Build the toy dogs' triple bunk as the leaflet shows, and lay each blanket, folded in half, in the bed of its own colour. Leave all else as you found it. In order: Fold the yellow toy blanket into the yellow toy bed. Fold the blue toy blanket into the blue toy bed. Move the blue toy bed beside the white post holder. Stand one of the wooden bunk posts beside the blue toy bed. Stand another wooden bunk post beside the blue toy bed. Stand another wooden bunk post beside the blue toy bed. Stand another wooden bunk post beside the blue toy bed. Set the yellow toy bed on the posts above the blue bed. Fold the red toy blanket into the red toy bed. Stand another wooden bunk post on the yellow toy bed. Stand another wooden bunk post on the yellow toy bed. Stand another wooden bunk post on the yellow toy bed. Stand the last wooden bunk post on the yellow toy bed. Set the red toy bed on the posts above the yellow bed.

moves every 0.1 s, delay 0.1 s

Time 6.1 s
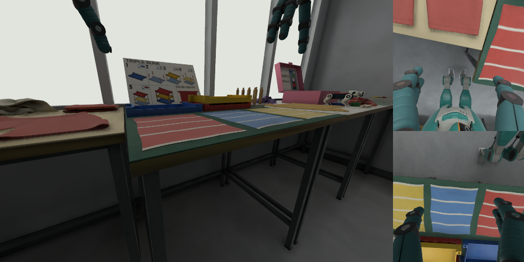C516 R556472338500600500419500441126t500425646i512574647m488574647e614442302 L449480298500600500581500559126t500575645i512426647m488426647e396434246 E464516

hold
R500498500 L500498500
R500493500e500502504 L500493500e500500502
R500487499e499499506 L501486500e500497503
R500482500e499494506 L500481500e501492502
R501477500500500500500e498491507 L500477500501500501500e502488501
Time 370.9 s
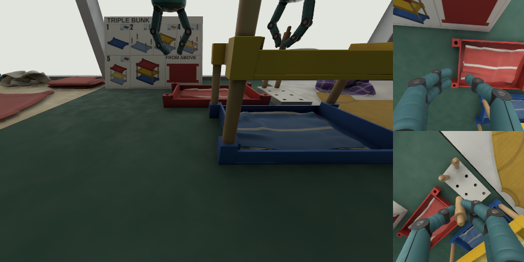C533 R564496364500600501569501428006t500488644i512512646m488510646e591449295 L483502368500600500600500498024t500521646i512480647m488480647e443451306 E500532

R470466476499500500500t500513494i500488495m500491496
R466470475t500512494e495481497 Le499500500
R464477474
R464483474
R462487475
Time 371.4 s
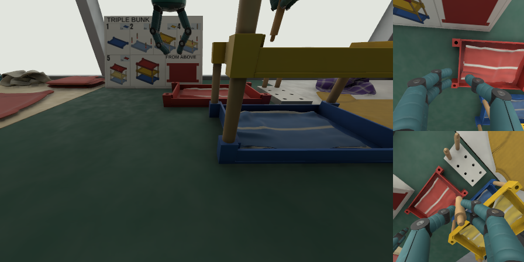C533 R548478351500600501569500427006t500488644i512512646m488510646e590439293 L483501368500600500600500498024t500521646i512480647m488480647e443451306 E500532

R460490476
R459493476
R461495476
R464498477
R466501477500500499500
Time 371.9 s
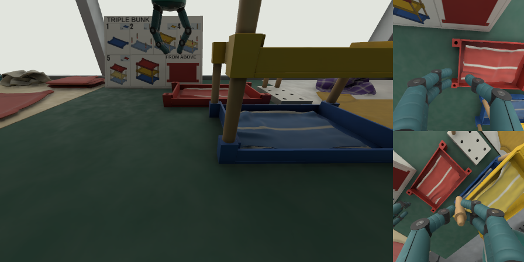C533 R526473338500600501569500428006t500488644i512512646m488510646e583435295 L483501368500600500600500498024t500521646i512480647m488480647e443451306 E500532

R470505479500500498500
R474506481500500498500
R485505488
R495502496
hold
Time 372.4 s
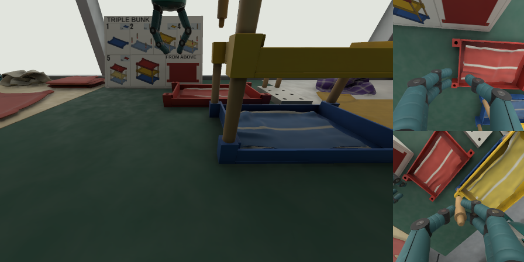C533 R511475328503600501569498427006t500488644i512512646m488510646e575434297 L483501368500600500600500498024t500521646i512480647m488480647e443451306 E500532

hold
R500502500t500513494i500487494
R500505500
R500507500
R500507500
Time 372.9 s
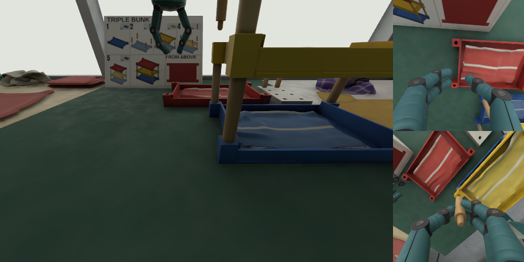C533 R511476328503600501569499427006t500488644i512512646m488510646e575435297 L483501368500600500600500498024t500521646i512480647m488480647e443451306 E500532

R500507500500500499500
R500508500
R499509500
R500508500
R500508500
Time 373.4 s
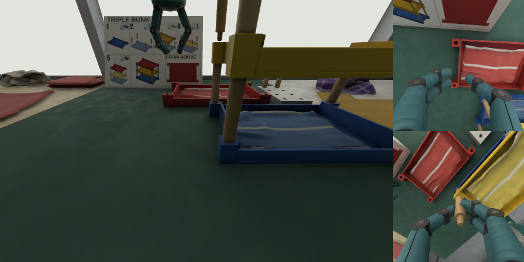C533 R511481328504600501569498427006t500488644i512512646m488510646e575436298 L483501368500600500600500498024t500521646i512480647m488480647e443451306 E500532

R500508500
R500507500
R500505500
R500503500
hold
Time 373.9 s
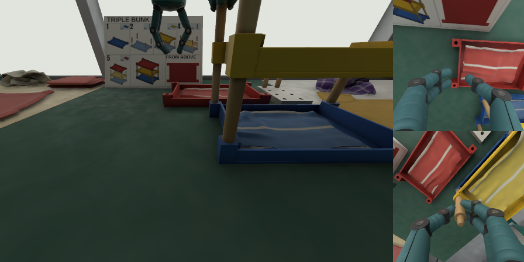C533 R511484328504600501569498427006t500488644i512512646m488510646e576438298 L483501368500600500600500498024t500521646i512480647m488480647e443450306 E500532

Rt500514493i500487494m500490496
hold
Rt500511495i500490496m500493497
Rt500504499i500496499m500497499
R500501500t500499500i500501500m500501500
R500500500t500498500i500502500m500502500
Rt500497500i500503500m500503500
Rt500496500i500504500m500504500
Rt500491500i500509500m500512500
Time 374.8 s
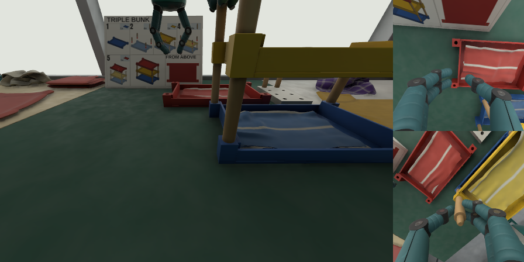C533 R511484328504600501569498427011t500485645i512515646m488512646e576438298 L483501368500600500600500498024t500521646i512480647m488480647e443451306 E500532

Rt500493501i500507501m500510501
Rt500495501
R501497500
R503486501500500502500t500499500i500501500
R508475503500500504500
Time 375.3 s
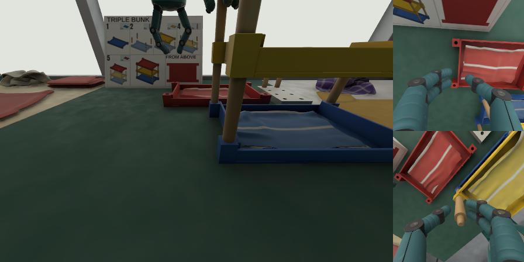C533 R511484328504600501569498427028t500477646i512522647m488522646e576438298 L483501368500600500600500498024t500521646i512480647m488480647e443451306 E500532

R517476513500501503500
R527483525500503501500e511493494
R533494529501506500500
R536501530503510500500
R538507530503513500500
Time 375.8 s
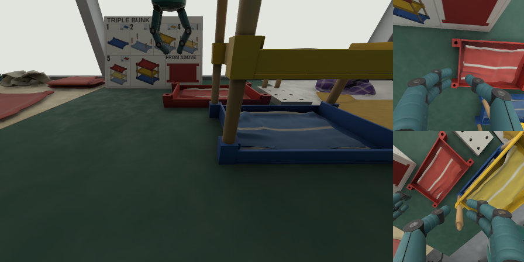C533 R522474336500600502565501424029t500476645i512523647m488522647e582435295 L483501368500600500600500498024t500521646i512480647m488480647e443451306 E500532

R540507531503513500500
R542509531504513500500
R542511531504513501500
R542512531504514501500
R541514530504514501500
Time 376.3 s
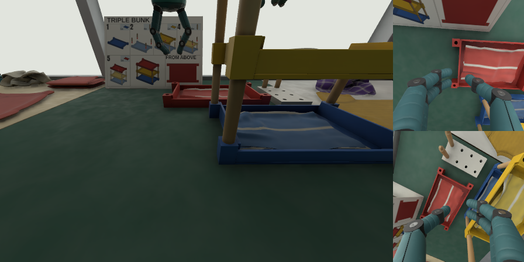C533 R544479353500600507545507411029t500476645i512523647m488522647e590439293 L483501368500600500600500498024t500521646i512480647m488480647e443451306 E500532

R541516528505513501500
R540518528505513501500
R537520527504512501500
R534522526504512501500
R529522525504512502500
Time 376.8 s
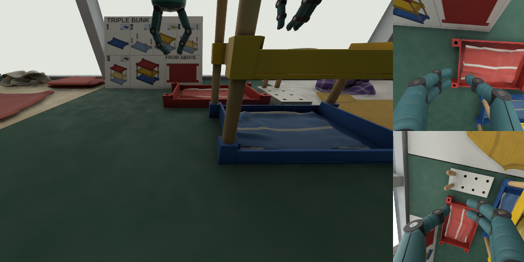C533 R567488369500599515521514403029t500476645i512523647m488522647e594445293 L483501368500600500600500498024t500521646i512480647m488480647e443451306 E500532

R525522524504511502500
R519524523504511501500
R514523521504510501500
R508515513503506501500
hold
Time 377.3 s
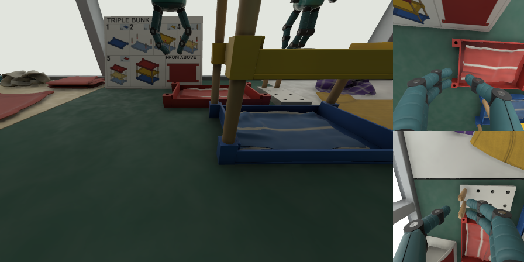C533 R580501382501598521499521402029t500476645i512523647m488522647e590452296 L483501368500600500600500498024t500521646i512480647m488480647e443451306 E500532

hold
hold
hold
hold
R500507499
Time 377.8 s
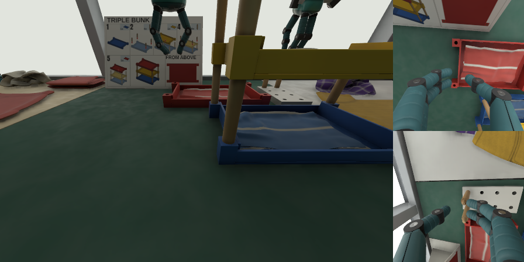C533 R580502383501597523498523403029t500476645i512523647m488522647e590453296 L483501368500600500600500498024t500521646i512480647m488480647e443451306 E500532

R500514498
R500519498
R500520500
R500521500
R500520500
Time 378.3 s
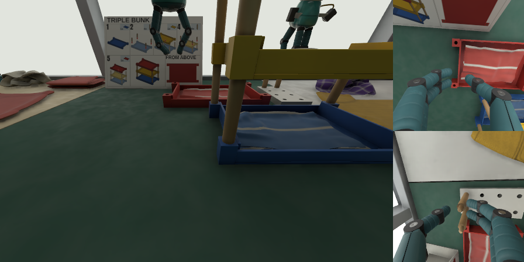C533 R580511383501597523498523403029t500476645i512523647m488522647e592457296 L483501368500600500600500498024t500521646i512480647m488480647e443451306 E500532

R501519500
R500516500
R500510500
hold
R500500500
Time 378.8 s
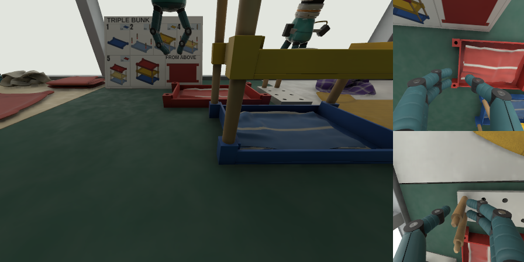C533 R580519382501597523498523403029t500476645i512523647m488522647e593461296 L483501368500600500600500498024t500521646i512480647m488480647e443451306 E500532

hold
Rt500504500i500495500m500496500
Rt500512500i500488500m500489500
Rt500507498i500494498m500494498
Rt500502500i500497500m500498500
Rt500501500i500498500m500499500
Rt500514495i500489497m500489497
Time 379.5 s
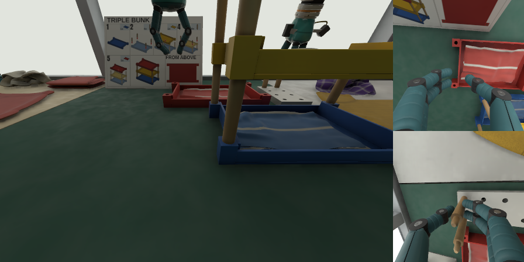C533 R580519382501597523498523403014t500484644i512515646m488515646e593461296 L483501368500600500600500498024t500521646i512480647m488480647e443451306 E500532

Rt500525487i500480491m500480491
Rt500501500i500498500m500499500
Rt500511495i500490496m500490496
Rt500521489i500482492m500482492
Rt500525486i500479490m500480491
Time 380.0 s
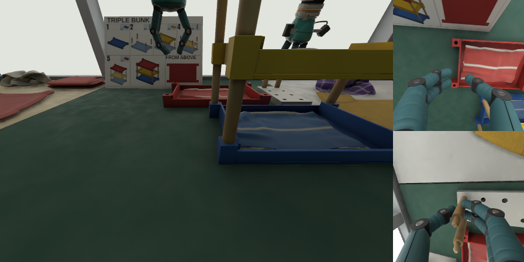C533 R581519382501597523498523403009t500487644i512512646m488514646e593461296 L483501368500600500600500498024t500521646i512480647m488480647e443451306 E500532

Rt500524487i500480491m500480491
Rt500522488i500481491
Rt500521489m500481492
Rt500520489i500482492
Rt500520490m500482492
Rt500519490
R500497501i500483492
